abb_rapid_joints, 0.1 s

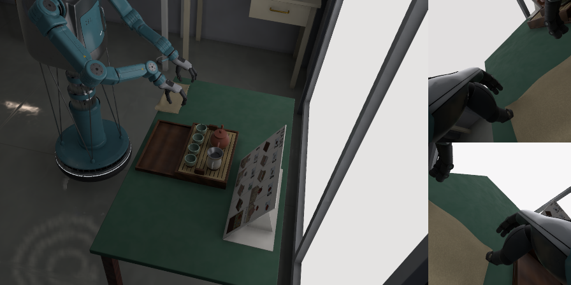R joints 53 22 -78 78 6 -57 76, 574 -105 56, 16 0 -99, 99 -1 16, 50, tips 15 14 124, 21 79 125, 4 80 125. L joints 34 10 -45 77 -6 -57 48, 574 93 55, 16 0 -99, -99 1 -16, 50, tips 15 -14 124, 21 -80 125, 4 -79 125. Torso joints 353. Base. Camera 962 -1547 1280, -9 70 -71, 98 20 8
T_ROB_R: MoveAbsJ [52.8,22.1,-78.2,78.1,6.5,-57.1,75.7], vmax, fine, tool0;
T_ROB_R: g_MoveTo 50.3;
T_ROB_R: Set_thumb [15.1,14.3,124.2];
T_ROB_R: Set_index [21.1,79.4,125.0];
T_ROB_R: Set_middle [4.1,79.7,125.4];
T_ROB_L: MoveAbsJ [33.8,10.5,-44.6,77.0,-6.1,-56.8,48.4], vmax, fine, tool0;
T_ROB_L: g_MoveTo 50.3;
T_ROB_L: Set_thumb [14.9,-14.2,124.3];
T_ROB_L: Set_index [20.7,-79.8,125.3];
T_ROB_L: Set_middle [4.5,-79.1,125.3];
Set_torso [352.9];
Set_base [0.0,0.0,0.0];

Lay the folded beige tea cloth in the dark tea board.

T_ROB_R: MoveAbsJ [46.4,26.0,-78.7,88.1,-11.2,-60.6,85.6], vmax, fine, tool0;
T_ROB_R: g_MoveTo 50.5;
T_ROB_R: Set_thumb [15.2,14.3,124.2];
T_ROB_R: Set_index [21.3,79.5,124.8];
T_ROB_R: Set_middle [4.3,80.5,125.2];
T_ROB_L: MoveAbsJ [25.0,13.4,-45.6,87.0,-20.9,-53.7,57.0], vmax, fine, tool0;
T_ROB_L: g_MoveTo 50.8;
T_ROB_L: Set_thumb [15.1,-13.9,124.6];
Set_base [0.1,0.0,0.0];
